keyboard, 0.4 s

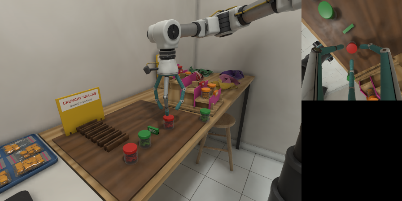R 58 275 599, 0 100 0, 22 0 97, 61, tips 0 -37 199, 32 19 200, -32 18 199. Base. Camera 370, -2 36 93, 100 6 0

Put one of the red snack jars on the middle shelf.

> f15 w1
